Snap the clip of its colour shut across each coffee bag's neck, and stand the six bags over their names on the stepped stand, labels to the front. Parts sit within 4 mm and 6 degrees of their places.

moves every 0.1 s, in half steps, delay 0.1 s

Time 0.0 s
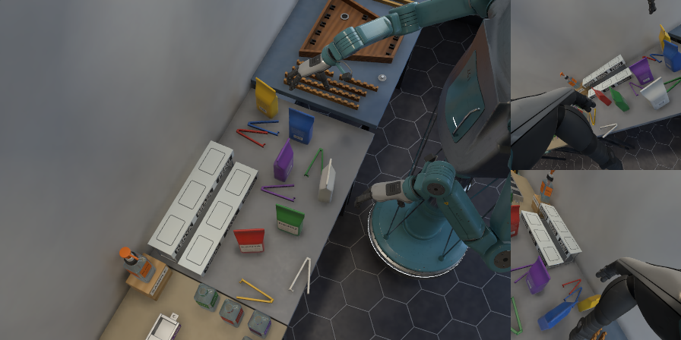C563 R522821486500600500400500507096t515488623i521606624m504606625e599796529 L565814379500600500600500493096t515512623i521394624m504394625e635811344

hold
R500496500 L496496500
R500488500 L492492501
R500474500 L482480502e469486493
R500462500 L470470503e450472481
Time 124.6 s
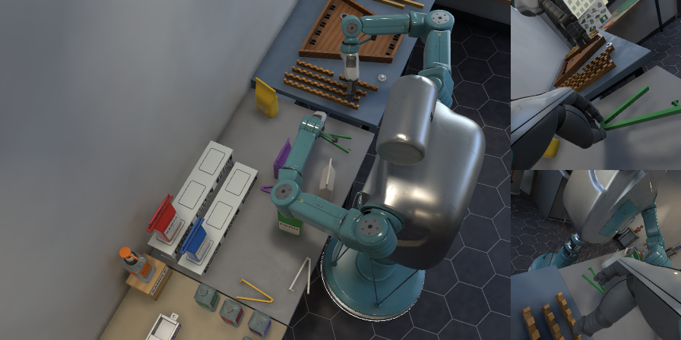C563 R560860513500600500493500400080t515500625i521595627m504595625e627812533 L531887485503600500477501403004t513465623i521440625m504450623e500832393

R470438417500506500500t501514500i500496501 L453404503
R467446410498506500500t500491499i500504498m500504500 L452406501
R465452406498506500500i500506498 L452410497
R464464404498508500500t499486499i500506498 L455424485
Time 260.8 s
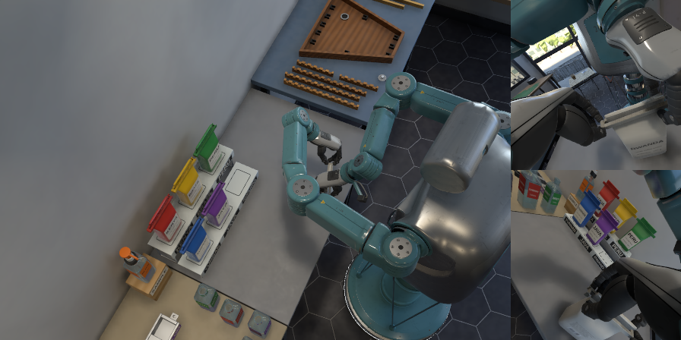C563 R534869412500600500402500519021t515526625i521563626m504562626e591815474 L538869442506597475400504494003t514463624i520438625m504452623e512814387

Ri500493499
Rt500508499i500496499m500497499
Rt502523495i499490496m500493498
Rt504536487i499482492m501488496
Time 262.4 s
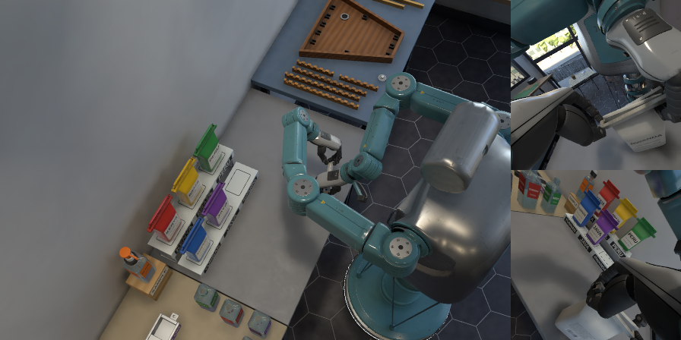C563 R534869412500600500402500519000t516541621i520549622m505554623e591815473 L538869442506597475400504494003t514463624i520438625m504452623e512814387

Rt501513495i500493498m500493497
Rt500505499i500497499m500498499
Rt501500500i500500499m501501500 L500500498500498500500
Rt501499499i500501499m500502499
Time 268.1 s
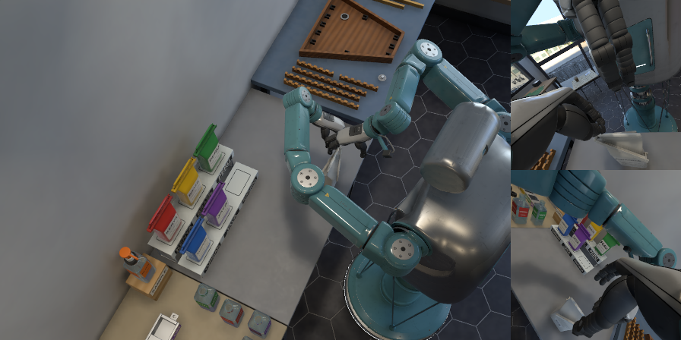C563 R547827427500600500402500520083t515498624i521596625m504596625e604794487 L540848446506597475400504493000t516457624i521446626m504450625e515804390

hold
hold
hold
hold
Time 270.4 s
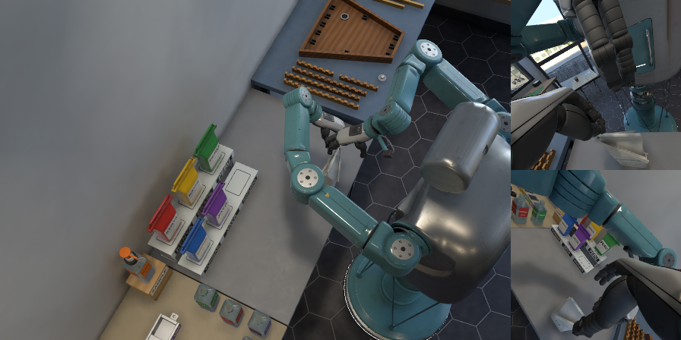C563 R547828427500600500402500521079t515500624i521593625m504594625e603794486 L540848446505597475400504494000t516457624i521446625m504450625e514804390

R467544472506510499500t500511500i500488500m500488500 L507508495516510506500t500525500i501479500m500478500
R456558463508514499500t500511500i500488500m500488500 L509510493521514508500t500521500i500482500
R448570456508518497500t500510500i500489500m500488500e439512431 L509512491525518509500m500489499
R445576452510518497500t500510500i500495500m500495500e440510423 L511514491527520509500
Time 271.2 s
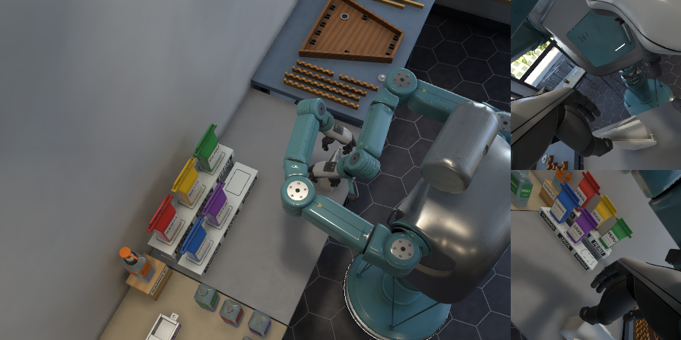C563 R529852412505599511408500540039t515519625i521573625m504573626e583801460 L543853444491599509402490516046t515484624i521423626m504423625e506805378

R483522486502504500500t500502500i500499500m500499500 L511518491534518505500
R493510493i500502500m500501500 L509518491532518503500
L509518491530516501500
R500500500500500500500 L507518493526514501500
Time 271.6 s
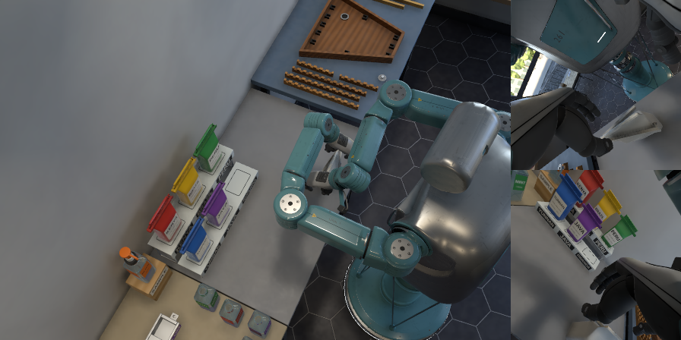C563 R526856410506599512410500543034t515523624i521571625m504572625e581802457 L545857443491594533405482525047t515484624i521423626m504423625e501809370

L506520497520510500500
L504526504514506499500e495514487
L501530512508504499500
L499528514504502500500
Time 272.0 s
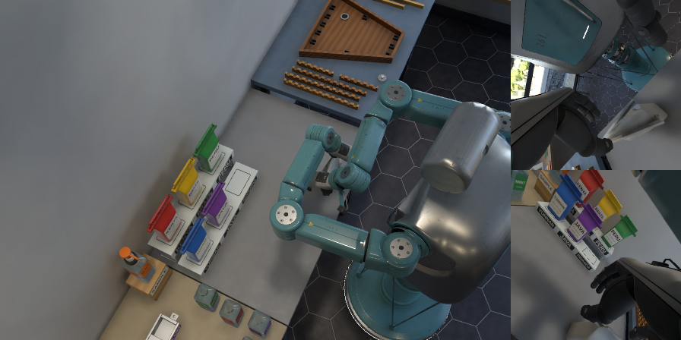C563 R526856410506599512410500543036t515522624i521572625m504573625e581803457 L546862444494588547407478529047t515484624i521423626m504423625e500812367

L499522510
L500512504
L500504502
hold
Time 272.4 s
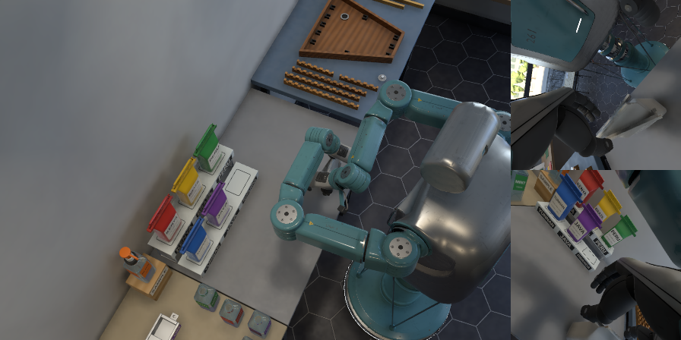C563 R526856410506599512410500543036t515522624i521572625m504573625e581802457 L546865445494588547407478529047t515484624i521423626m504423625e501814368

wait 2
L500502502
L500506504
L499514508498502500500
L499520510
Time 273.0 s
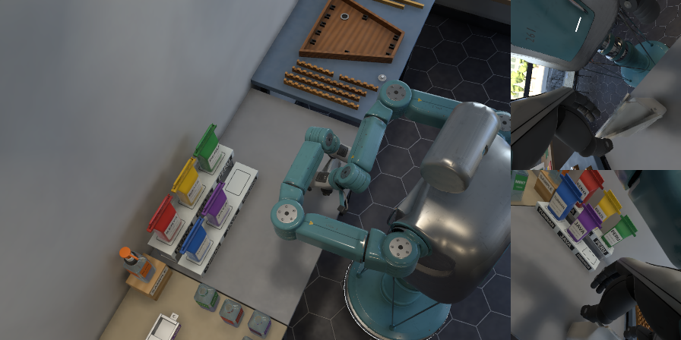C563 R526856410506599512410500543036t515522624i521572625m504573625e581802457 L546866446494588547407478529047t515484624i521423626m504423625e501815369

L499520512498500500500
L499518510498500500500
L499516508
L499514508
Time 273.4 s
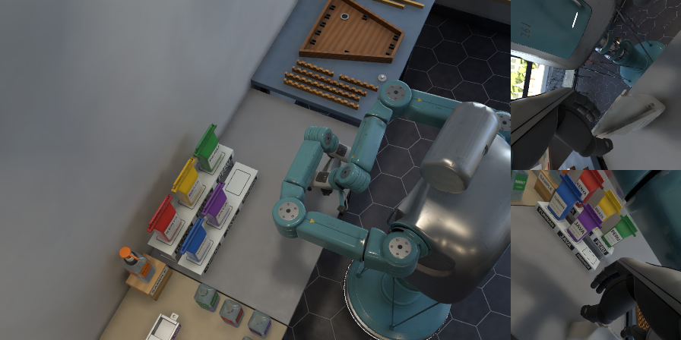C563 R526856410506599512410500543036t515522624i521572625m504573625e581802457 L546870448494589546407478530047t515484624i521423626m504423625e503817371

L499512506
L500508504
L500504502
hold
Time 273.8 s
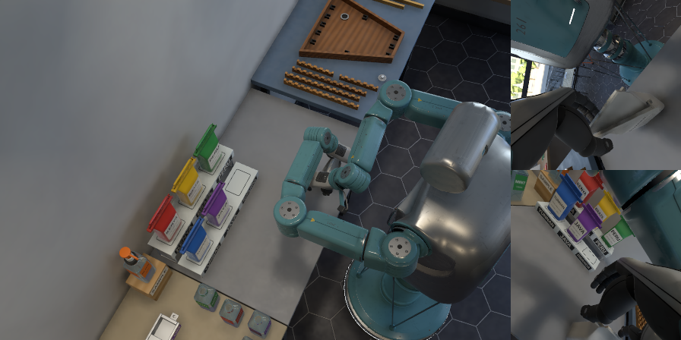C563 R526856410506599512410500543036t515522624i521572625m504573625e581802457 L546872449494589546407478530047t515484624i521423626m504423625e503818372

hold
L502502500t500494500i500505500m500505500
L502502502
Li500506500m500505500
L500502502t500496500i500506500m500505500
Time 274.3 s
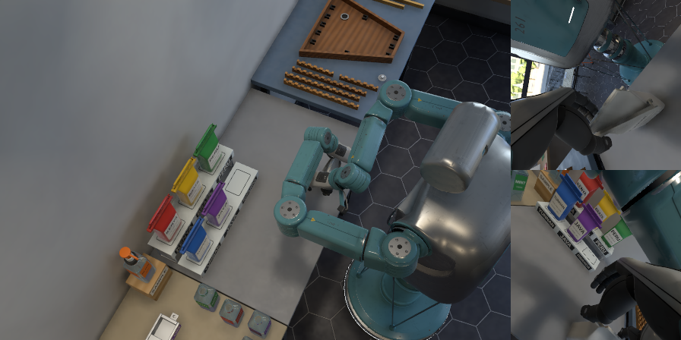C563 R526856410506599512410500543036t515522624i521572625m504573625e581802457 L546872450494589546407478530037t515479624i521427626m504427625e504818372

Lt500496500i500506500m500505500
Li500506500m500505500
Lt500496500i499500500m500505500
Lt500501500i500499500m500505500
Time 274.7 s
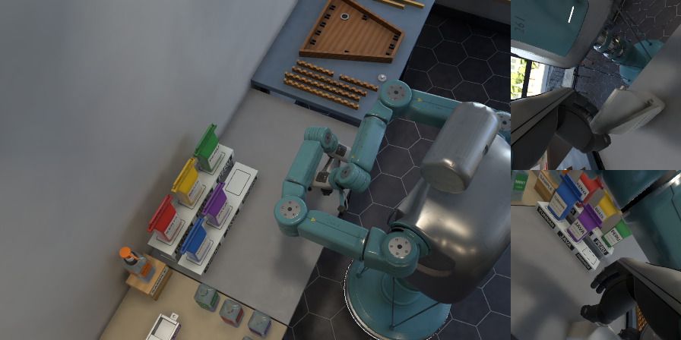C563 R526856410506599512410500543036t515522624i521572625m504573625e581802457 L546873450494589546407478530029t516477625i521432626m504433625e504818372

Lm500505500
Lm500505500
Lt500497500i500503500m500500499
Lt500494499i500504499m500500499
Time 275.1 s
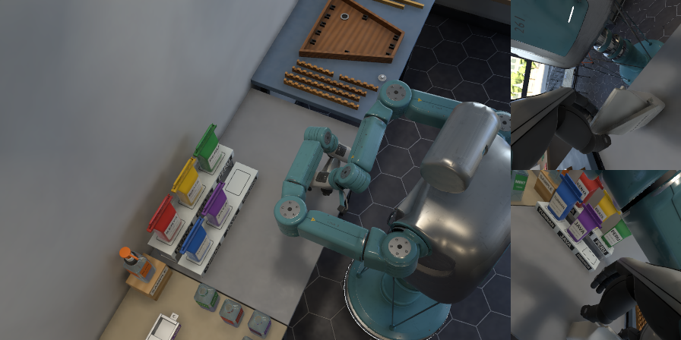C563 R526856410506599512410500543036t515522624i521572625m504573625e581802457 L546873450494589546407478530029t515478625i521431626m504437626e504818372

hold
Li500504499m500502500
hold
Lt501496499
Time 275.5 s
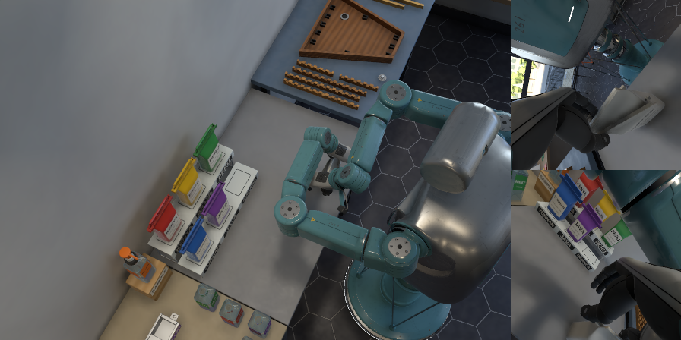C563 R526856410506599512410500543036t515522624i521572625m504573625e581802457 L546873450494589546407478530025t515475624i521434625m504437625e504818372

Lt501495499
Lm500502499
hold
hold
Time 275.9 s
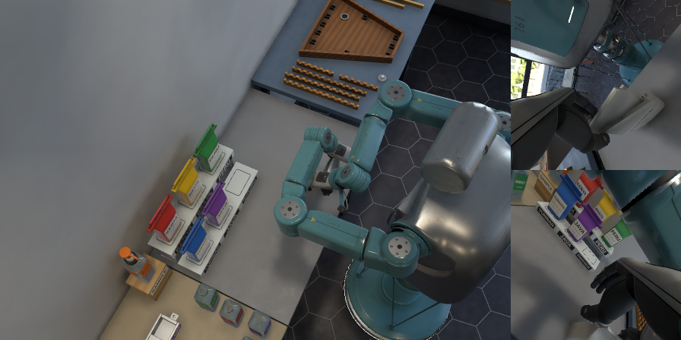C563 R526856410506599512410500543036t515522624i521572625m504573625e581802457 L546873450494589546407478530023t515474624i521435625m504438625e504818372

hold
hold
hold
L500500500498500500500
L498498500494502499500
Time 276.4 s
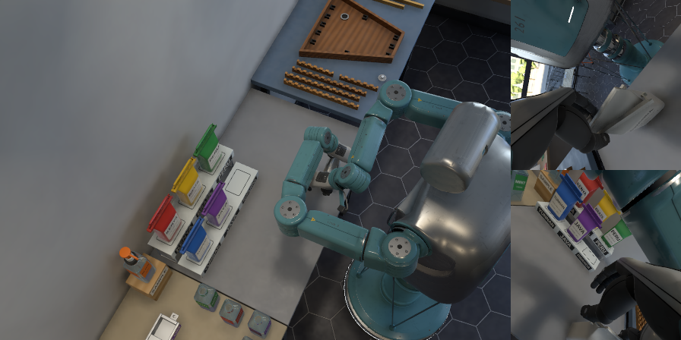C563 R526856410506599512410500543036t515522624i521572625m504573625e581802457 L546873450494589545407479530023t515474624i521435625m504438625e504818373

L498496500490502499500
L498496500488502499500
L498496502486502497500
L498494502486502497500i500502500
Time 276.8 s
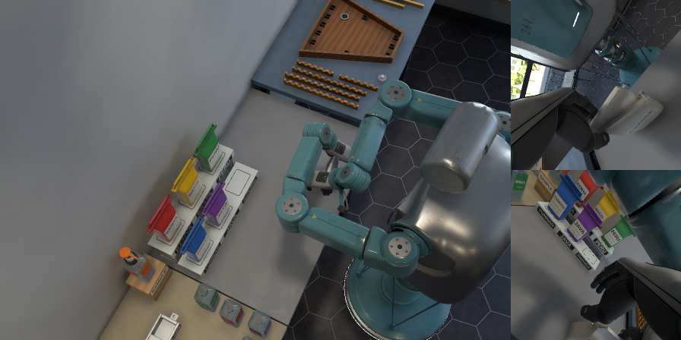C563 R526856410506599512410500543036t515522624i521572625m504573625e581802457 L545872449496592538407483534022t515473624i521435625m504438625e505817376

L498494502484502496500
L498494500484502496500i500501500
L498494500484502496500m500502500
L498494502484502496500
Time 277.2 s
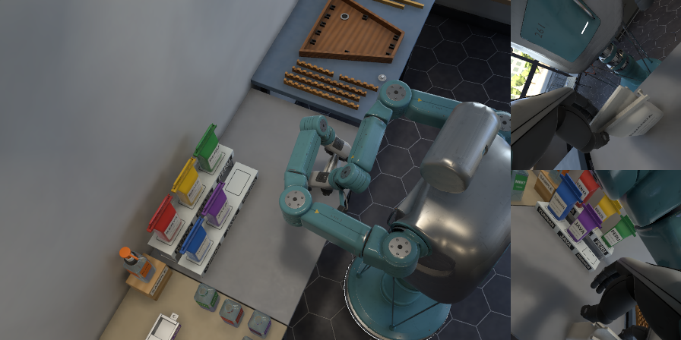C563 R526856410506599512410500543036t515522624i521572625m504573625e581802457 L545871449499596527408489537020t516472624i521436625m504438625e508817380

L498494502484502496500t500499500m500501500
L498496500486500497500i500501500e514490522
L498496500488500497500m500501500
L498498500492500497500t500498500
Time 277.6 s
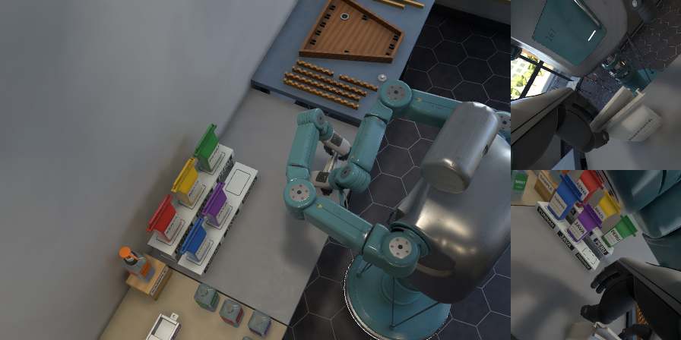C563 R526856410506599512410500543036t515522624i521572625m504573625e581802457 L545870449502598518408495538019t516472624i521437625m504439625e511815385

L500500500
Lt500497500i500501500
hold
Lm500502500
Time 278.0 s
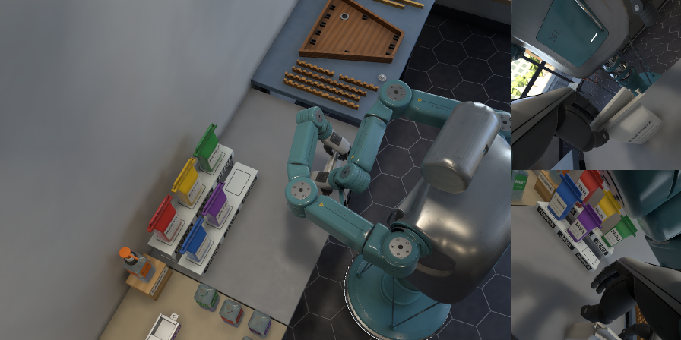C563 R526856410506599512410500543036t515522624i521572625m504573625e581802457 L545870449503599516408496538017t516470624i521438625m504439625e511815385

Li500502500
Lm500503499
Lt500497500
hold
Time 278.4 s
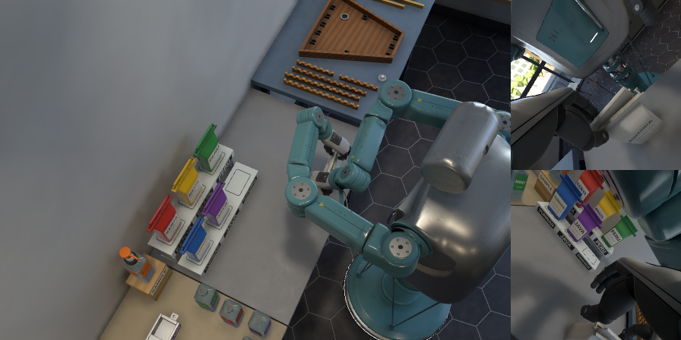C563 R526856410506599512410500543036t515522624i521572625m504573625e581802457 L545870449503599516408496538016t516470624i521439625m504440625e511815385

Lt500496499i500502499
R502500502t500501500i500499500m500499500 Lt500495499m500503499
R503502506
R507504515
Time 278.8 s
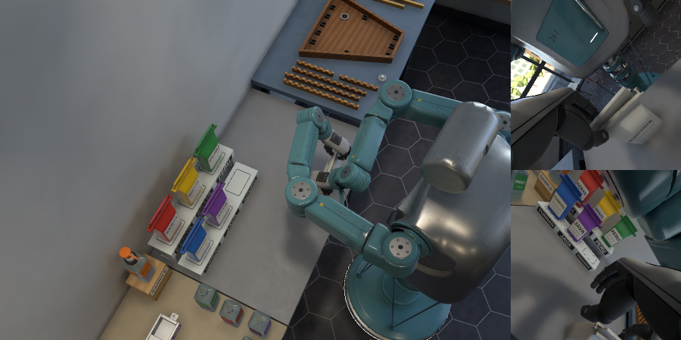C563 R526856410506599512410500543035t515522624i521572625m504572625e582802458 L545870449503599516408496538015t516470624i521439625m504440625e511815385

R512506523498498502500
R517508532
R522510540496496502500
R525512547496496502500e532528558 L500500500498500500500
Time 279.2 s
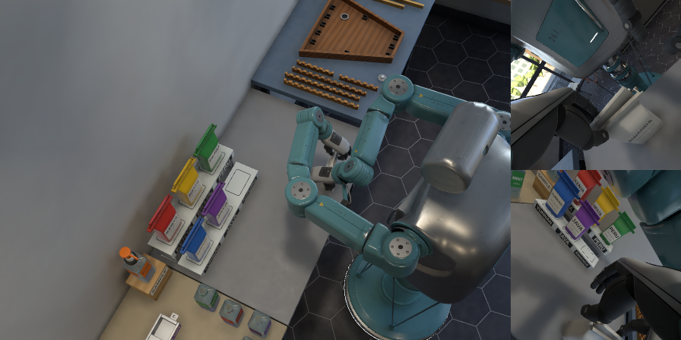C563 R529858416505599511409500542034t515523624i521571625m504572625e585804465 L545870449503599516408496538015t516470624i521439625m504440625e511815385

R527512549496496502500e536534558 L500498500496500498500
R525514547496496502500 L500498500492500497500
R524514543496496502500 L500498500490502495500
R518520536 L500498500490502495500
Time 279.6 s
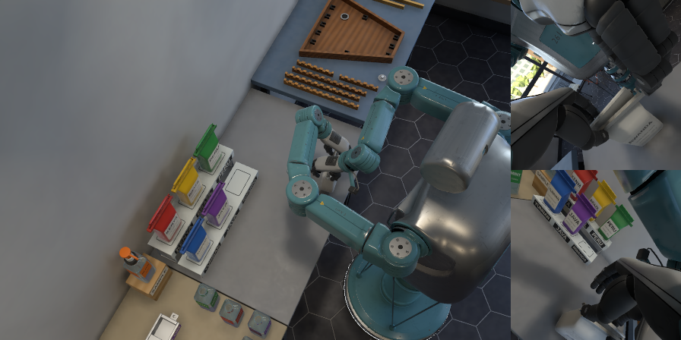C563 R534861426503600508408500539034t515523624i521571625m504572625e593809476 L545869449505599512408500539015t516470624i521439625m504440625e513815387

R513526526498498500500 L498498500489500493500
R507530513498498500500 L498498498489500493500
R503528506 L498498498490500495500
R502524502 L500498500492500497500
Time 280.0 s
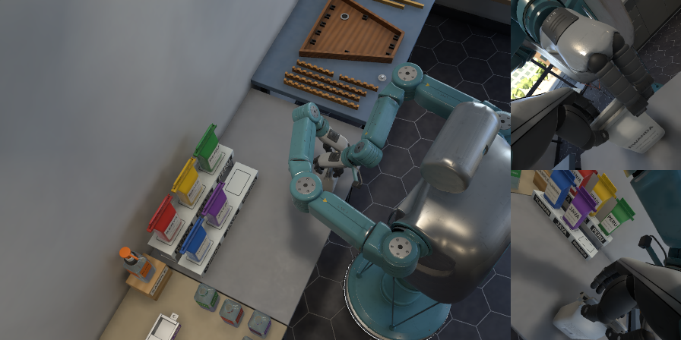C563 R536866429503600507407500538034t515523624i521571625m504572625e596812480 L545869448510599504408507539015t516470624i521439625m504441625e515816390

R500518500
R500510500 L500500500498500498500
R500504500
hold
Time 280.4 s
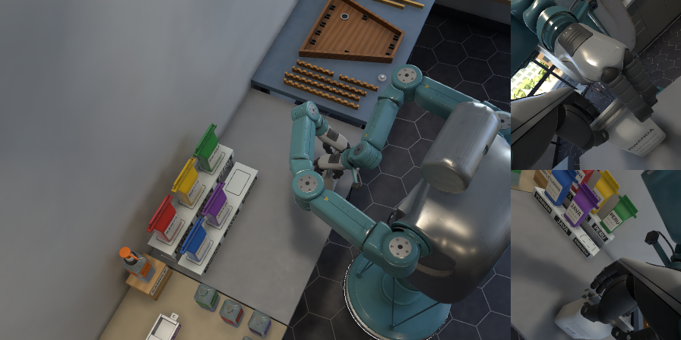C563 R536869429503600507407500538034t515523624i521571625m504572625e596814480 L545869448511599502408509538015t516470624i521439625m504441625e516817391

L500500500
hold
Rt500503500i500498500m500497500
Rt500505500i500496500m500495500
R500500500500498500500t500505500
Rt500505500i500496500m500495500
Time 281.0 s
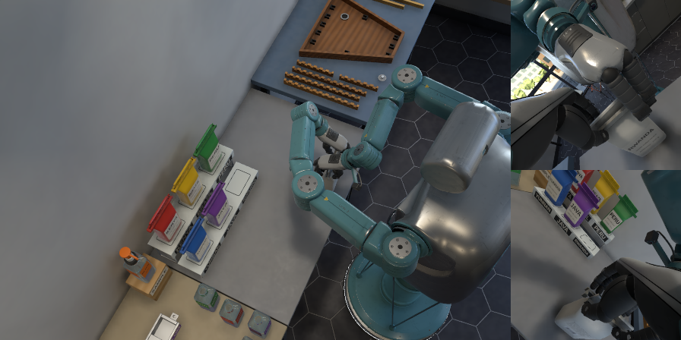C563 R536869429503600507407500537027t515526625i521568625m504568625e597814480 L545869448511599502408509538015t516470624i521439625m504441625e516817391

R500500500500500500500t500505500i500496500m500495500
Rt500505500i501496500m500495500
Rt499500500i501496500m500495500
Ri500496500m500501500
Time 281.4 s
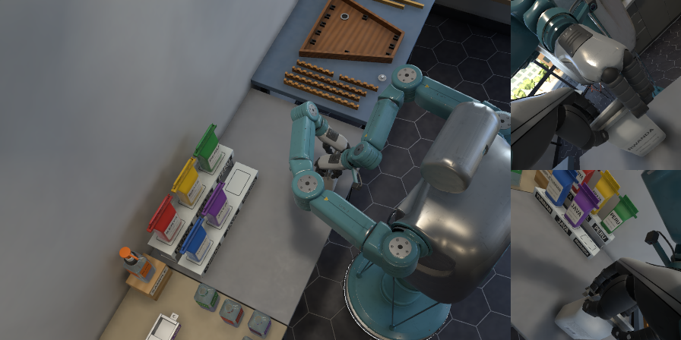C563 R536869429503600507407500537019t515529625i521564625m504563626e597814480 L545869448511599502408509538015t515470624i521440625m504441625e516816391

Ri500496500
Ri500495500
Rt501510498i500496499m500496499
Rt503526491i499487495m500490497
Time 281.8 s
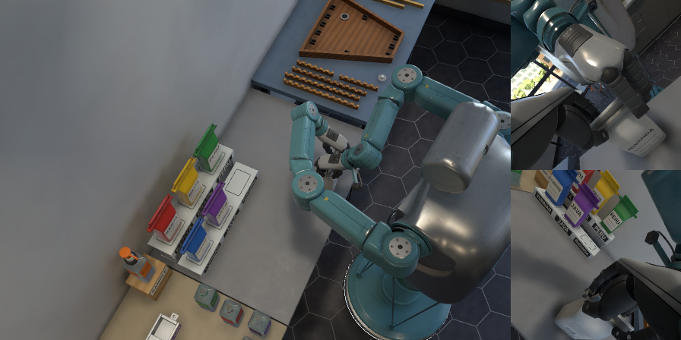C563 R536869429503600507407500537020t515528625i521561626m504564625e597814480 L545869448511599502408509538014t515469624i521439625m504441625e516816391

Rt505539482i498479490m501485494
Rt505539480i498476488m501487494
Rt505538481i500476488m501487494
Rt504534483 Lt500497499
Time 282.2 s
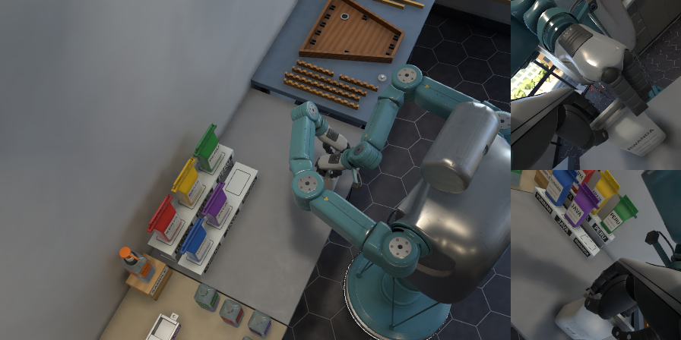C563 R536869430503600507407500537010t516535623i523559624m505559624e597814480 L544869448511599502408509538013t516469624i521440625m504441625e516816391

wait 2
Lt500496499
hold
Rt502519493i501488496m500494498 Lt500498500m500501500
Rt501500500i500499500m500499500 Lt501500500m500501500
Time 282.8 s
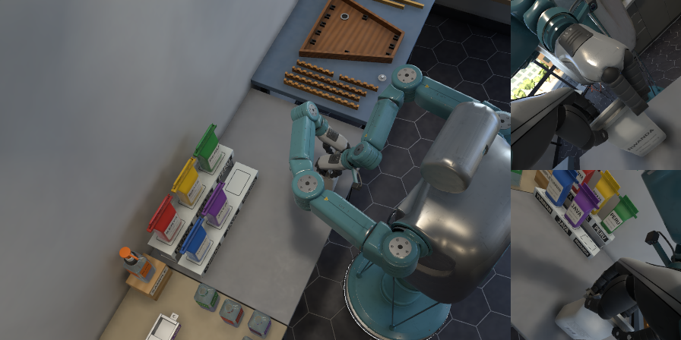C563 R536869429503600506407500537010t515534623i518559624m505559624e597814480 L545869448511599502408509538013t515469624i521440625m504441625e516816391

Rt500499500i500501500m500501500 Lt500501500i500499500m500499500
Rt500499500i500501500m500502500 Lt500502500i500498500m500498500
Rt500499500i500502500m500502500 Lt500503500i500497500m500497500
Rt500498500i499503500m500503500 Lt500503500i500496500m500497500
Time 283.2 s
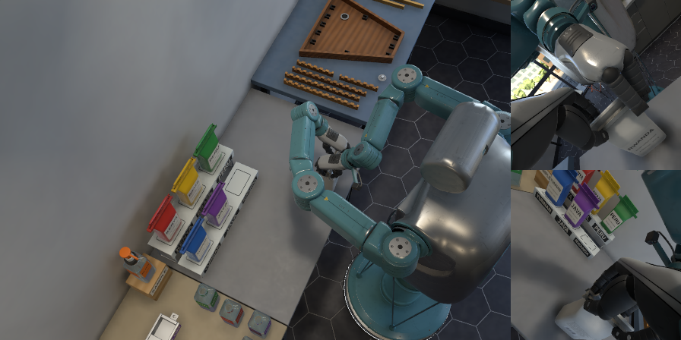C563 R536869429503600507407500537015t515532624i518561624m505561625e597814480 L545869448511599502408509538016t515470624i521439625m504439626e516817391

R500494500t500493500i501508500m500505500 Lm500495500
R500486498i502506500m500505500 Li500497501
R500468498i502504501m500504501
R500448498t500499501i502501501e498466502 Li500498501
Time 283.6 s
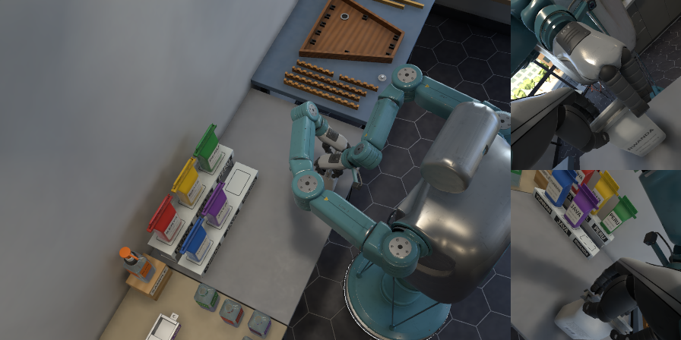C563 R536867429503600506407500537026t515526624i519567624m505566625e596812480 L545869448511599502408509538023t515473624i521435625m504434626e516817391

R508434499e500458504
R526434497500498500500i501500500m499501500e507460509
R549436497
R571438497500496500500
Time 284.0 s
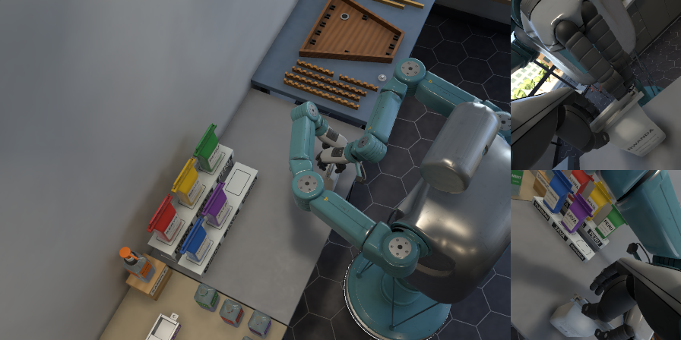C563 R540854429502600506407500537028t515525625i521568625m504568625e598804482 L544869448511599502408509538024t515473624i521434626m504434626e516816391

R582436504500494500500 L500502498500500502500
R579430518500492498500 L498500496
R565426537500492498500 L495500489497500506500
R543426555500490498500 L492500481497500508500
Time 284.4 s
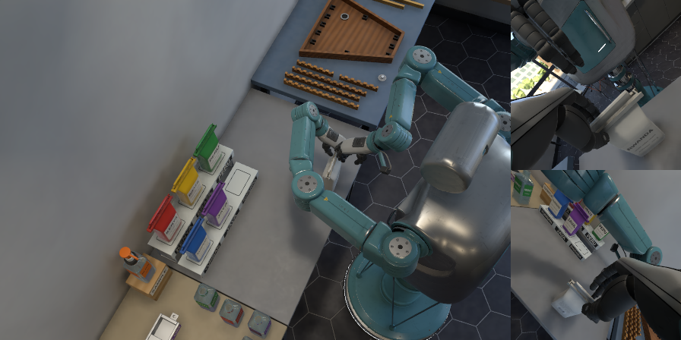C563 R557838432502600507405499532028t515525625i521568625m504568625e607797489 L544869447509600502408508538024t515473624i521434626m504434626e516816390

R527438571500492498500 L489502475497500512500
R519454584 L489502475499502512500
R520480595500504500500e592504542 L490500479499502510500
R526506601500512500500e597516538 L493500485497500506500
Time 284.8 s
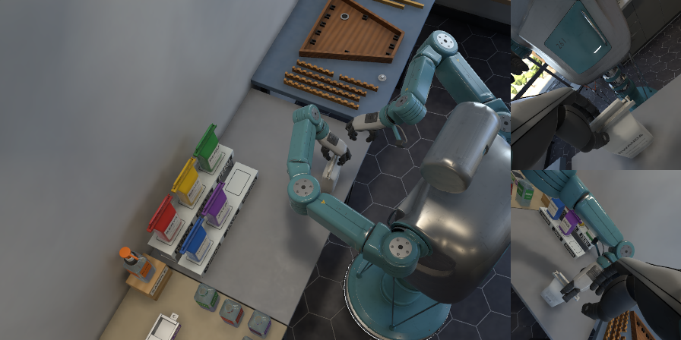C563 R561828446502600507404500528028t515525625i521568625m504568625e625795499 L542869443502600501408501539024t515473624i521434626m504434626e512815386

R526524595500514500500 L497500492498500504500
R524530581500514500500
R520522560500512498500
R516510540500510498500
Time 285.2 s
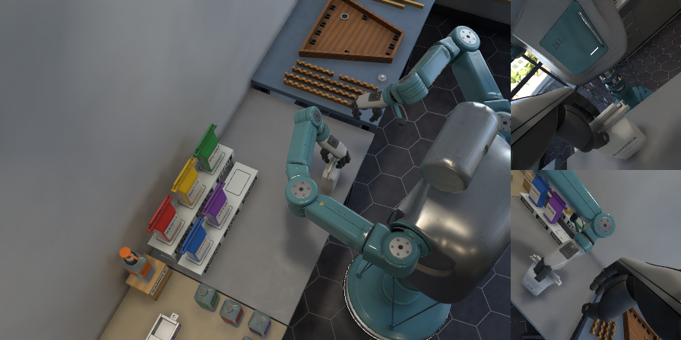C563 R567833465502600506407500537028t515525625i521568625m504568625e641800503 L541869441499600500408500539024t515473624i521434626m504434626e511814386

R508492517502504500500
R503476492502498500500
R500470480500496500500
R498474480500496500500
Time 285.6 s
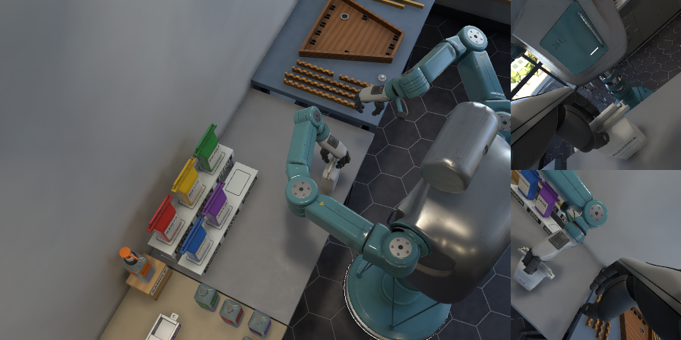C563 R568830467503600507408500539028t515525625i521568625m504568625e641798503 L541869441499600500408500539024t515473624i521434626m504434626e511815386

R497484486
hold
hold
hold
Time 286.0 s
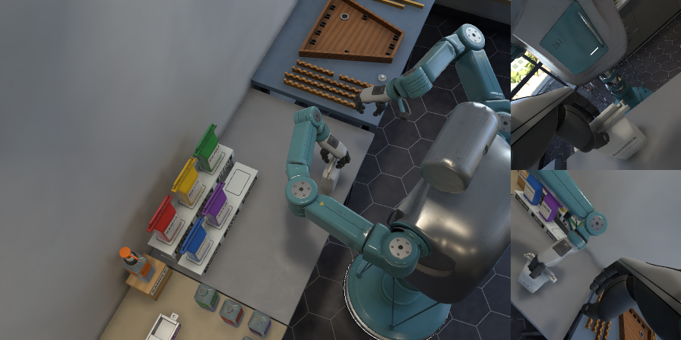C563 R568828464503600507407500538028t515525625i521568625m504568625e640797503 L541869441500600499408500539024t515473624i521434626m504434626e511815386

Lt500496501i500506500m500506500
hold
Lt500495500i500507500m500506500
Lt500494500i500507500m500506500
Lt500494500i500507500m500506500
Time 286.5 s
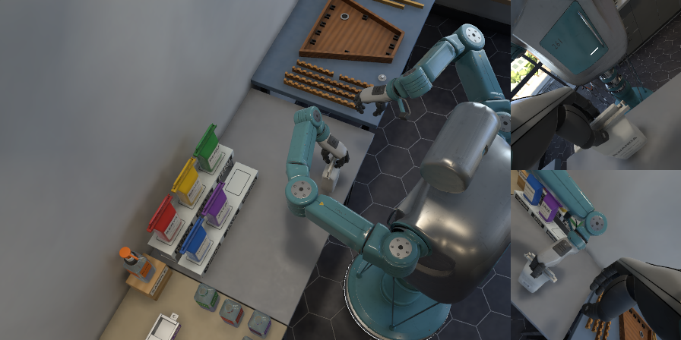C563 R568828464503600507407500538028t515525625i521568625m504568625e640797503 L541869441500600500408500539014t515469625i522440626m504440626e511815386

Lt500496499i499504499m500502499
Lt501489496i499507497m500503498
Lt502482493i499510495m500504497
L500498500t502480493i499512495m500506497
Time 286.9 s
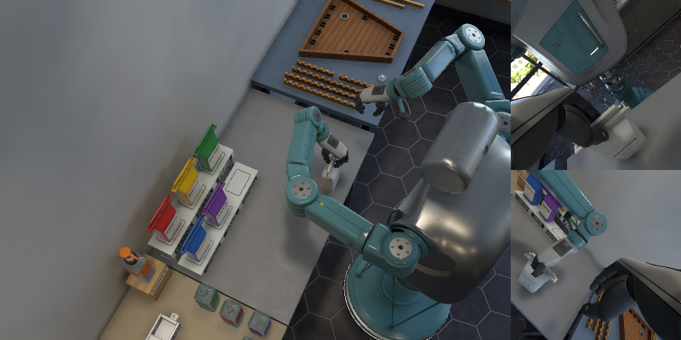C563 R568828464503600507407500538028t515525625i521568625m504568625e640797503 L541869441499600500408500539012t515468625i521442626m504441626e511815386

L500494500t502480493i499514495m501507497
L500488500e498486500
L500484500
L498476500
